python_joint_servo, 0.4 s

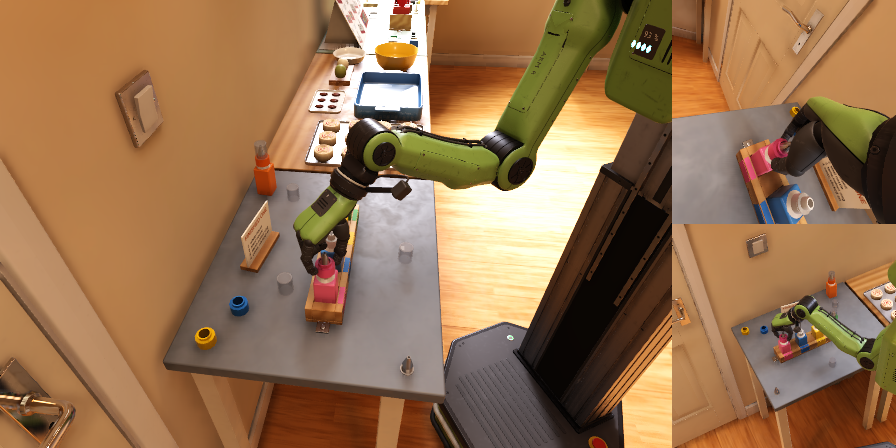R joints 20 -6 95 -79 -10, 582 -99 118, 0 0 -100, 99 17 0, 19, tips 15 23 124, 15 67 126, 6 45 63, -10 43 55. Torso joints 803. Base. Camera 738 396 657, -26 -71 -65, -93 36 -2
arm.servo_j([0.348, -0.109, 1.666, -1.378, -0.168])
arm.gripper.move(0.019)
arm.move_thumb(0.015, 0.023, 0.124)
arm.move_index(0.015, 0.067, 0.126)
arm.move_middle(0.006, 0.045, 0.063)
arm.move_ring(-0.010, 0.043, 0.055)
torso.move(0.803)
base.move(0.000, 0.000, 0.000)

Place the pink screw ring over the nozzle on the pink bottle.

arm.servo_j([0.347, -0.110, 1.665, -1.376, -0.167])
arm.gripper.move(0.025)
arm.move_thumb(0.013, 0.017, 0.124)
arm.move_index(0.016, 0.071, 0.126)
arm.move_middle(0.006, 0.045, 0.066)
arm.move_ring(-0.010, 0.042, 0.057)
